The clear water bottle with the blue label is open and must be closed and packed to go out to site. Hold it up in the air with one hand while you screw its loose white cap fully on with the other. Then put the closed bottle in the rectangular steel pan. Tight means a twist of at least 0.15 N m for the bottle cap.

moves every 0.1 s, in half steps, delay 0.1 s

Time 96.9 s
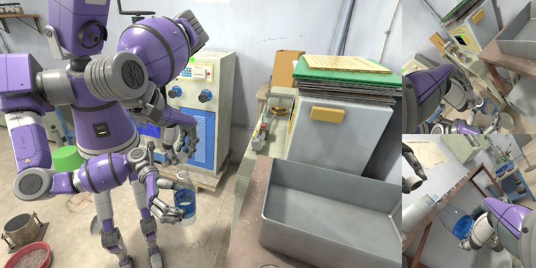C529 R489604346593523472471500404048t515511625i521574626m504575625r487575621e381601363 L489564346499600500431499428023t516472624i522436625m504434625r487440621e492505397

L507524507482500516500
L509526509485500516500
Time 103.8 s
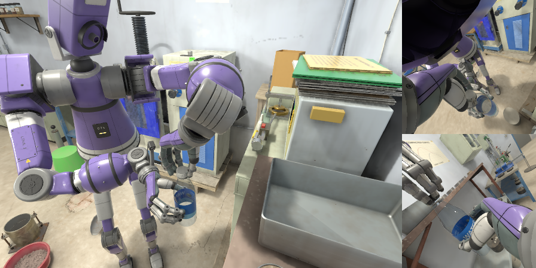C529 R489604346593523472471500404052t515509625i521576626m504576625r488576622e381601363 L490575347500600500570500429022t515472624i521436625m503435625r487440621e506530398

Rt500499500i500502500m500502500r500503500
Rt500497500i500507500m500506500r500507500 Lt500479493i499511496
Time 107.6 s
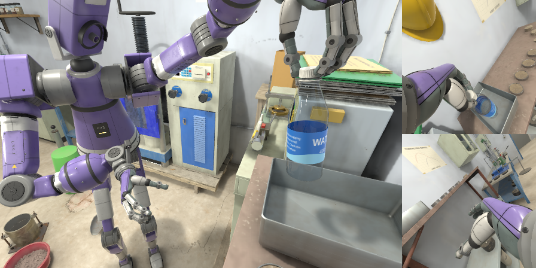C529 R468606352593522472471500404089t515495625i521599626m504599625r488599622e362609366 L541512327512598485443519580022t516473624i521436625m504435625r487440621e508506418

L505510496501500502500
L509524491505500504500
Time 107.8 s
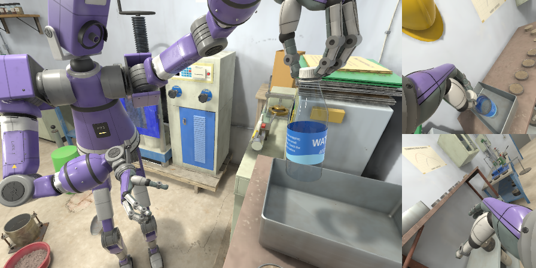C529 R468606352593522472471500404089t515495625i521599626m504599625r488599622e362609366 L541512327512598485443519580022t516473624i521436625m504435625r487440621e508506418

L512540486506500505500
L516552481509500509500
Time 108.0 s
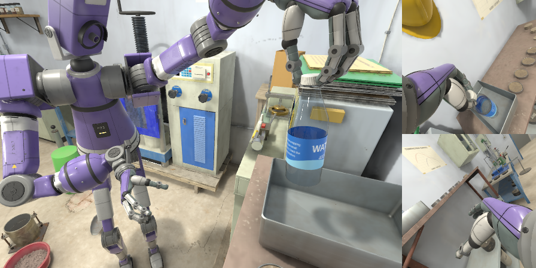C529 R468606352593523472471500404089t515495625i521599626m504599625r488599622e362609366 L542515326510599487443516581022t516473624i521436625m504435625r487440621e507507416

L518556480511500509500e487510468
L515556479511500509500t500481494e484512465
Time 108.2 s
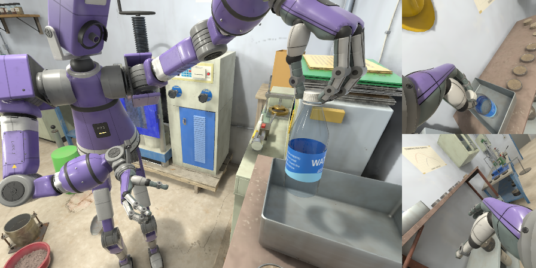C529 R468606352593523472471500404089t515495625i521599626m504599625r488599622e362609366 L544522324507599491443511581022t516473624i521436625m504435625r487440621e507509413

L511548485510500507500t501478493i500511497m500510496
L508540487507500507500t500482495i500509498m500509497
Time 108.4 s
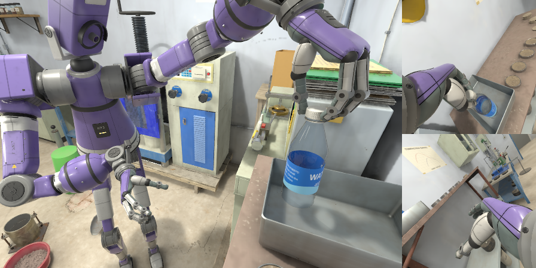C529 R468606352593523472471500404089t515495625i521599626m504599625r488599622e362609366 L545528322504600496442506582022t516473624i521436625m504435625r487440621e505510409

L506528491505500504500
L504520495i499509497m501509496
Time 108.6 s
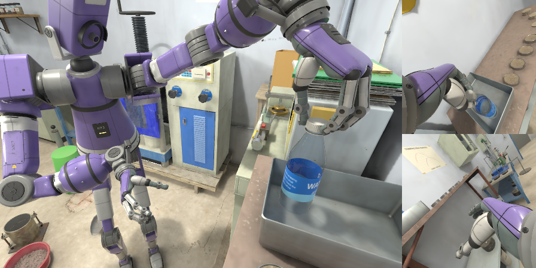C529 R468606352593523472471500404089t515495625i521599626m504599625r488599622e362609366 L546532321501600498442502582022t516472624i521436625m504435625r487440621e504512405

L502512499501500502500
L502508499
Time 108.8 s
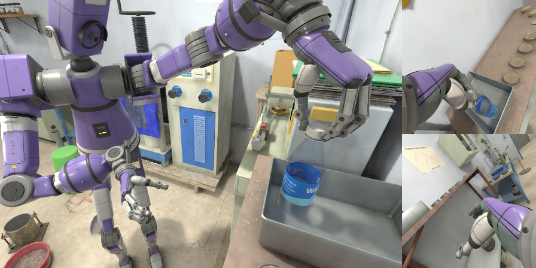C529 R468606352593523472471500404089t515495625i521599626m504599625r488599622e362609366 L546533321501600499442501582022t516473624i521437625m504435625r487440621e504513404

hold
Lt501480494i499509497
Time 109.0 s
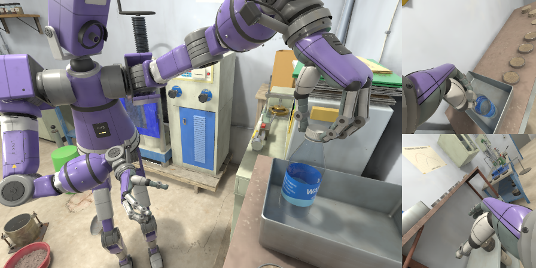C529 R468606352593522472471500404089t515495625i521599626m504599625r488599622e362609366 L546534321500600499442501582022t516473624i521437625m504435624r487440621e504513404

Lt501477493i499511497m500509497
Lt501475491i499512496m500510496
Lt501480494i500510497m501508497
Lt501493499i500503499m501503499
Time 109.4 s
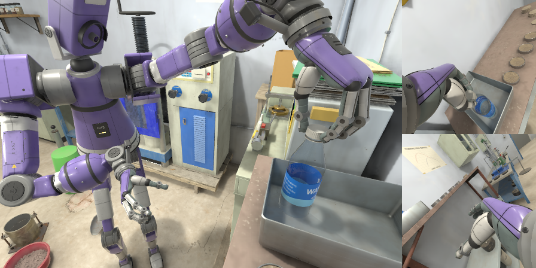C529 R468606352593523472471500404089t515495625i521599626m504599625r488599622e362609366 L546534321500600499442501582022t515472624i520437625m504435625r487440621e504513404

Lt500501500i500499500m501500500r500499500
Lt500502500i500499500m500499500r500498500
Lt500502500i500498500m500498500r500497500
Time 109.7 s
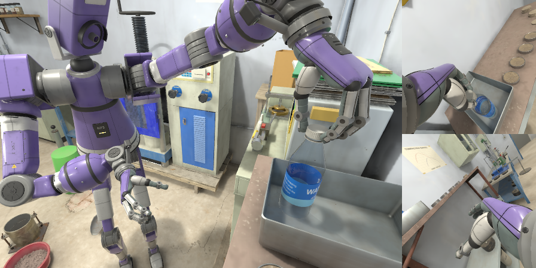C529 R468606352593523472471500404089t515495625i521599626m504599625r488599622e362609366 L546534321500600499442501582024t516474625i521436625m504434625r487440621e504513404

Lt500502500i500498500m500498500r500497500
Lt500505500i500494500m500494500r500493500
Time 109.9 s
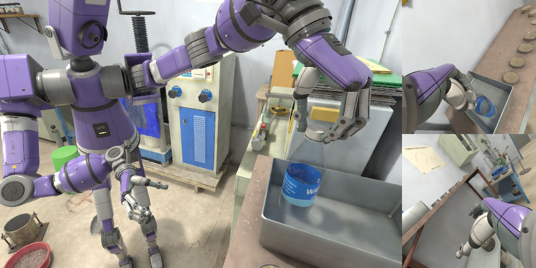C529 R468606352593523472471500404089t515495625i521599626m504599625r488599622e362609366 L546534320500600499442501582027t515475625i521435625m504433625r487438621e504513404

Lt500509499i500490500m500490500r500486500
Lt500507499i500491500m500492500r500489500
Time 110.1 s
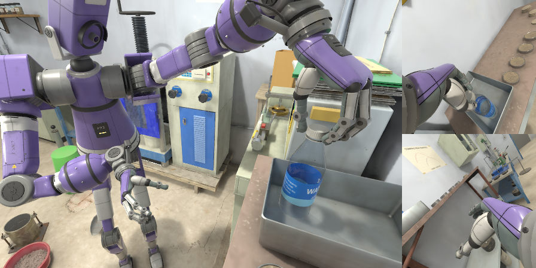C529 R468606352593523472471500404089t515495625i521599626m504599625r488599622e362609366 L546534320500600499442501582030t515477625i521433625m504431625r487435621e504514404

Lt500504500r500491500
Li500497500
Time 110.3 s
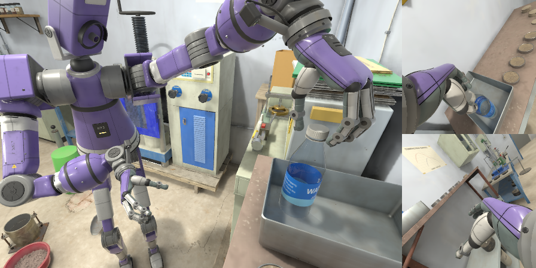C529 R468606352593522472471500404089t515495625i521599626m504599625r488599622e362609366 L546534320500600499442501582043t515483624i521426625m504424625r487426622e504514404

hold
Lt500502500i500497500m500497500r500497500
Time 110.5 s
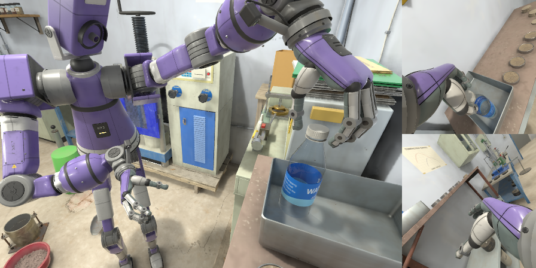C529 R468606352593522472471500404089t515495625i521599626m504599625r488599622e362609366 L546534320500600499442501582046t515484624i521423625m504423625r487422622e504514404

L500492500499500498500t500507500i500492500m500492500r501492500
L498484501498500497500t500508500m500492500
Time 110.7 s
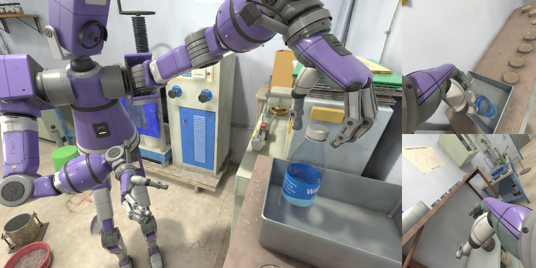C529 R468606352593522472471500404089t515495625i521599626m504599625r488599622e362609366 L546534320500600499442501582048t515485624i521422625m504422625r487421622e504513404

L496472505494500495500
L491464511491500494500r500498500
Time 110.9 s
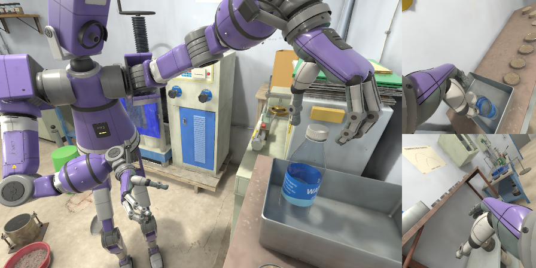C529 R468606352593522472471500404089t515495625i521599626m504599625r488599622e362609366 L546532321502600498442503582060t515490624i521416625m504416625r488415622e504513404

L478464528494500495500
L464470546495500496500
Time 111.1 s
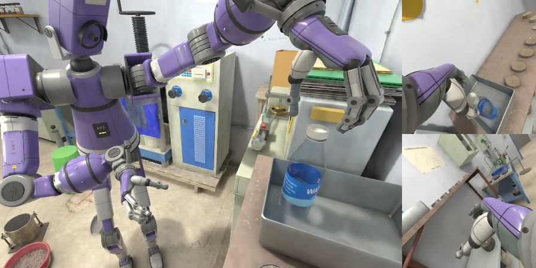C529 R468606352593522472471500404089t515495625i521599626m504599625r488599622e362609366 L545527322505600494443507582062t515492624i521415625m504415625r488414622e505511408

L450476561e534490581
L441482572e528492583
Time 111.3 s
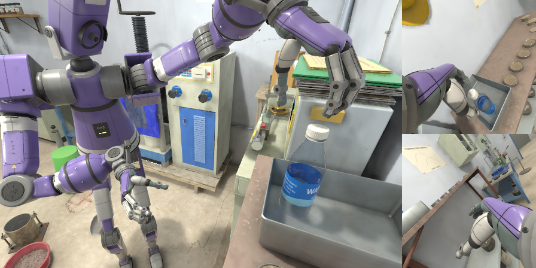C529 R468606352593522472472500404089t515495625i521599626m504599625r488599622e362609366 L540524328506600492443510581062t515492624i521415625m504415625r488414622e509511416

L441486572
L445488567
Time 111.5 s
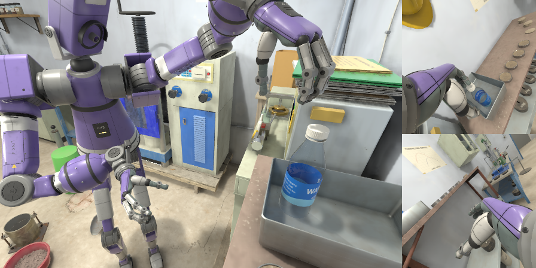C529 R468606352593522472472500404089t515495625i521599626m504599625r488599622e362609366 L534522336507599492443510581062t515492624i521415625m504415625r488414622e513510425

L461492548
L473494532e507508517
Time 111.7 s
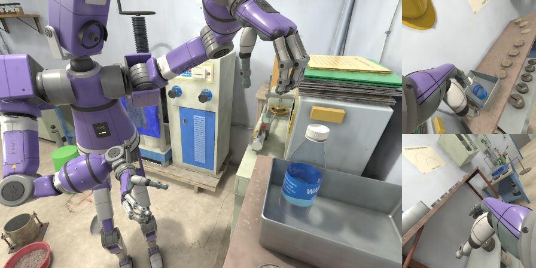C529 R468606352593522472472500404089t515495625i521599626m504599625r488599622e362609366 L528521343507599492443511581062t515492624i521415625m504415625r488414622e515510432

L486496515e504508502
hold
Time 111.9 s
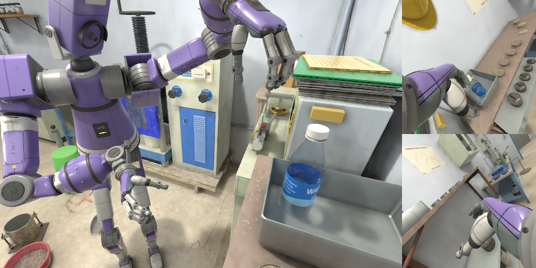C529 R468606352593523472471500404089t515495625i521599626m504599625r488599622e362609366 L526520346506599492443510581062t515492624i521415625m504415625r488414622e516511435

hold
hold
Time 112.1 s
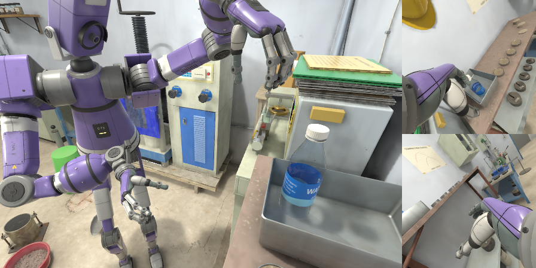C529 R468606352593523472471500404089t515495625i521599626m504599625r488599622e362609366 L526520346506600492443510581062t515492624i521415625m504415625r488414622e516512435

hold
hold
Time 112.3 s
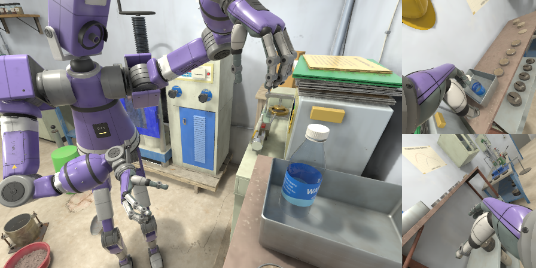C529 R468606352593522472471500404089t515495625i521599626m504599625r488599622e362609366 L526520346506600492443509581062t515492624i521415625m504415625r488414622e516512435

hold
hold
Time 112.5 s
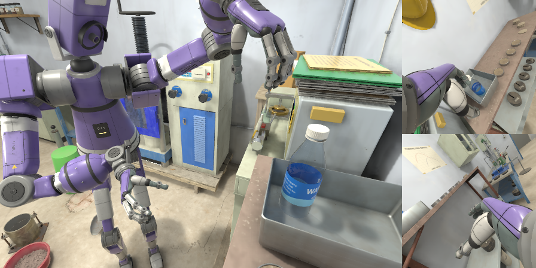C529 R468606352593522472471500404089t515495625i521599626m504599625r488599622e362609366 L526520346506600493443509581062t515492624i521415625m504415625r488414622e516512434

hold
hold
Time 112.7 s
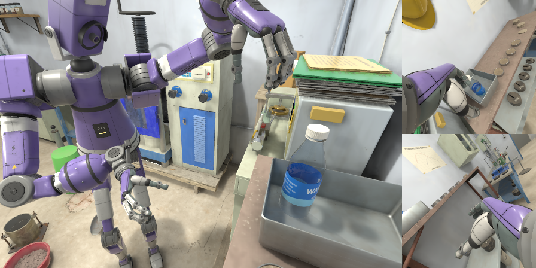C529 R468606352593523472471500404089t515495625i521599626m504599625r488599622e362609366 L526520346506600493443509581062t515492624i521415625m504415625r488414622e516512434

hold
hold
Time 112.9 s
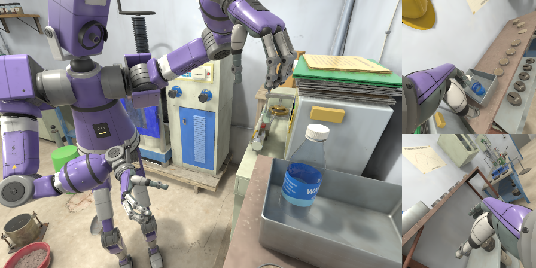C529 R468606352593522472471500404089t515495625i521599626m504599625r488599622e362609366 L526520346506600493443509581062t515492624i521415625m504415625r488414622e516512434

done
